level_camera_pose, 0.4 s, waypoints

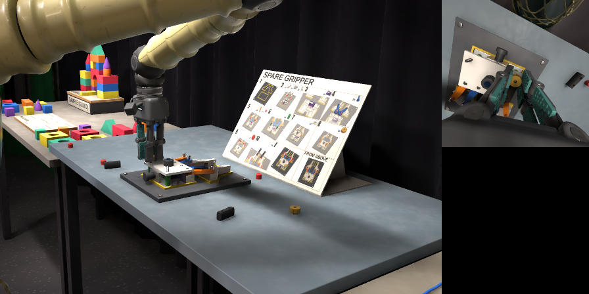R -173 332 1219, 0 100 0, -67 0 75, 19. Base. Camera 408, 1 25 97, 100 -2 0
R457583555500600500433500575019 B500500500

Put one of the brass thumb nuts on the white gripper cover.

R457583555500600500512500599000
